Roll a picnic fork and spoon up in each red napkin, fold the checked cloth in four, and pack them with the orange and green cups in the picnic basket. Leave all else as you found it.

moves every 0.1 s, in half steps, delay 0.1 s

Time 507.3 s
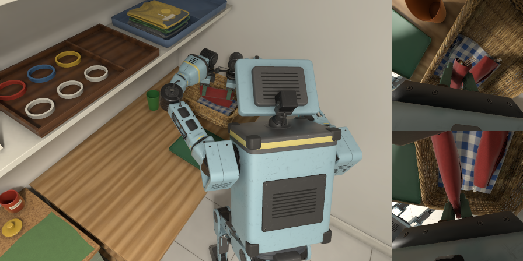C549 R558736519499600497519503598013e630700497 L525736526499600497519504598023e485693463

R487508495496518502500 L490508515496516502500
R485510496496518502500 L492510517496518502500
R484514495494518501500 L491514518493518502500
R482520494493518502500 L491520518493518502500
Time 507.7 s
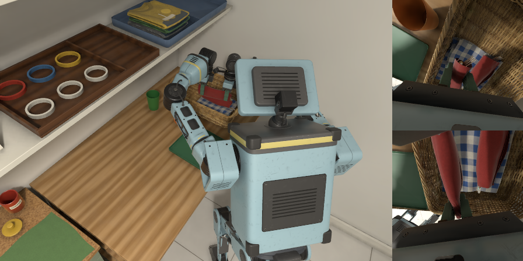C549 R555738519497600493532507594013e627702497 L523738529498600493532507594023e489694466

R482530494492518504500 L491530518495518503500
R483536492492518504500 L490536515493518505500
R485538493492516504500 L491538511492516504500
R488538493492512504500 L494538508493512505500
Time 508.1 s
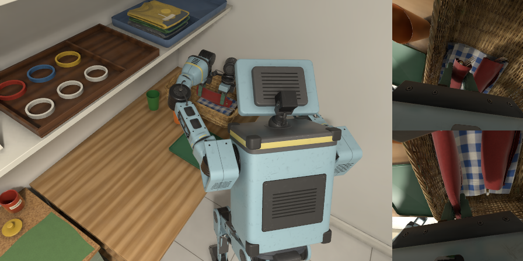C549 R551745517494599488545514588013e625706496 L521745533494599488545514588024e494697469

R492538494492508504500 L495538503493510505500
R495538493495506503500e505518504 L496536502493506505500e511512509
R497536495495504503500 L496534502495502503500e512510507
R498532496495502503500 L499532502495502503500
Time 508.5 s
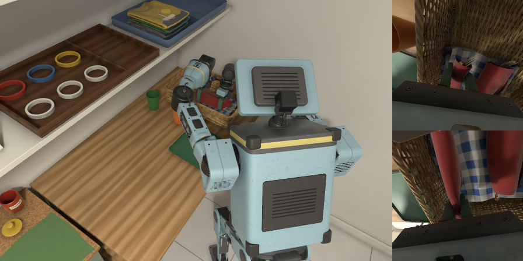C549 R549753516490598484551519584013e625712497 L520753533490598483550520584024e497701472

R498532496495500503500 L498532499
R500530497496500502500 L498530499498500503500
R500526497 L498526499
R500524497499498502500 L498524499499500502500
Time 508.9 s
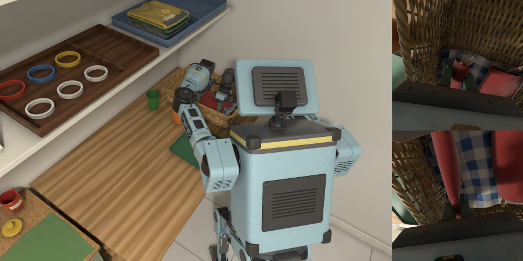C549 R549760516488597480551523583013e626716497 L520760533488597480551524583024e499705473

R501518498499498502500 L498516499
L500508500
hold
hold
